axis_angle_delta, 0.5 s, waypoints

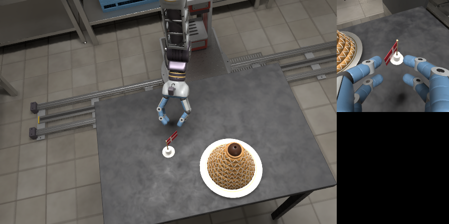R 715 -232 114, 69 -27 -67, -37 -93 0, 35, tips 18 -26 147, 18 26 147, -18 26 147, -18 -26 147. Camera 1222 -245 1075, -49 0 -87, 18 98 -10

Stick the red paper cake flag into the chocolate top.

position: -0.9 -2.1 -1.5; rotation: -0.25 -0.09 -0.96 2.6; gripper: 3.6; thumb: 0.0 0.0 0.0; index: 0.0 0.0 0.0; middle: 0.0 0.0 0.0; ring: 0.0 0.0 0.0
